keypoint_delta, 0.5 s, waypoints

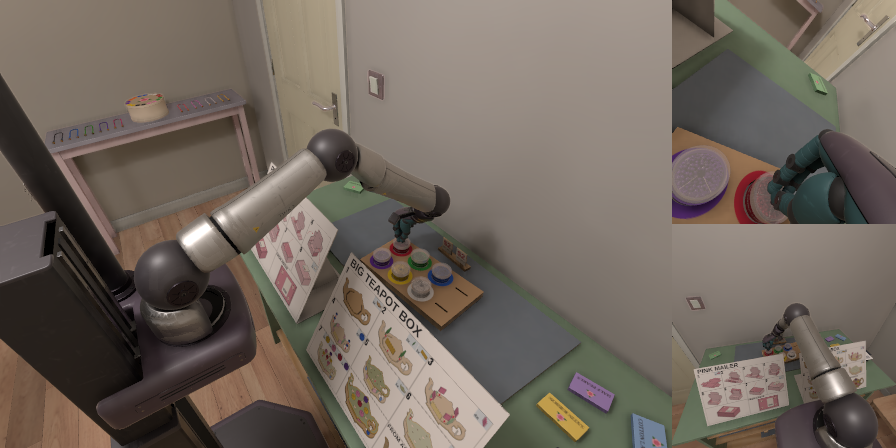R 157 742 841, 0 100 1, -40 0 92, 0, tips 15 42 124, 24 49 125, 6 49 125, -10 44 56, -22 42 51. Base. Camera 816, -4 62 78, 100 7 0

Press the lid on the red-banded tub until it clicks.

R518488478500499498500500498t501511496i498495498m500495498r500500500l500500500 B500500500
